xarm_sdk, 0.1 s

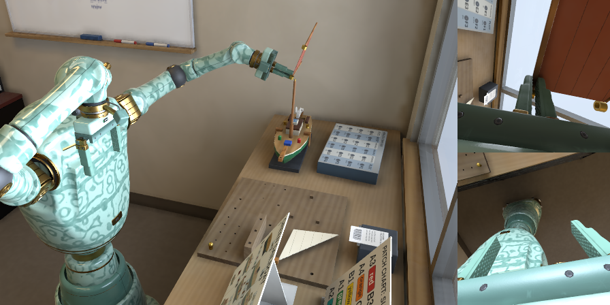R 303 -199 1279, 0 0 -100, 0 -100 0, 110. L 598 577 1263, 95 0 -32, 32 0 95, 7. Base. Camera 884 -926 1800, -29 82 -50, 94 33 -1
right.set_servo_cartesian([303.1, -199.0, 1278.5, 180.0, 0.0, 0.0])
right.set_gripper_position(850)
left.set_servo_cartesian([598.2, 576.8, 1262.5, 108.5, 0.0, 90.3])
left.set_gripper_position(52)
base.move(0.0, 0.0, 0.0)

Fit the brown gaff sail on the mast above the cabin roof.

right.set_servo_cartesian([303.3, -199.3, 1278.4, 179.9, 0.0, 0.0])
left.set_servo_cartesian([594.5, 631.4, 1260.2, 100.0, -0.2, 90.3])
left.set_gripper_position(0)
base.move(-0.1, -0.1, 0.0)
